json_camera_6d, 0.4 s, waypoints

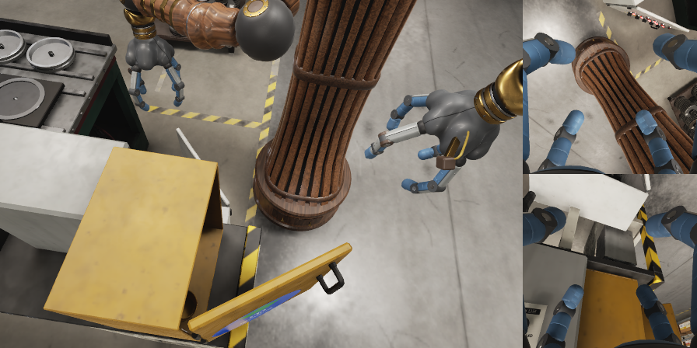R -305 -239 1000, 1 72 70, 86 35 -36, 117, tips 0 -73 179, 63 0 179, 0 63 179, -63 0 179. L 282 -42 661, -35 32 88, -93 0 -37, 115, tips 0 73 179, 62 0 179, 0 -62 179, -62 0 179. Camera 2011, 7 -49 -87
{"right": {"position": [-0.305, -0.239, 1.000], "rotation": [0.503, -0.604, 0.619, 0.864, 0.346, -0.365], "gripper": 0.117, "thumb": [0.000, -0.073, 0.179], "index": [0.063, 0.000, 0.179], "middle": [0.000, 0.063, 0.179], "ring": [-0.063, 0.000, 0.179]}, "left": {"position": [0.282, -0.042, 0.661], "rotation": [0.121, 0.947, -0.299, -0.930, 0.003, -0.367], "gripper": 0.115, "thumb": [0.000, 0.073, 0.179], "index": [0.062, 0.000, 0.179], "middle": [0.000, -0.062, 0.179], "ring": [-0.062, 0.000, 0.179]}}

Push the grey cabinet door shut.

{"right": {"position": [-0.295, -0.245, 1.095], "rotation": [0.605, -0.496, 0.623, 0.796, 0.370, -0.478], "gripper": 0.082, "thumb": [0.000, -0.055, 0.179], "index": [0.043, 0.000, 0.179], "middle": [0.000, 0.043, 0.179], "ring": [-0.043, 0.000, 0.179]}, "left": {"position": [0.279, 0.017, 0.640], "rotation": [0.215, 0.956, -0.201, -0.864, 0.090, -0.495], "gripper": 0.079, "thumb": [0.000, 0.054, 0.179], "index": [0.042, 0.000, 0.179], "middle": [0.000, -0.042, 0.179], "ring": [-0.042, 0.000, 0.179]}}
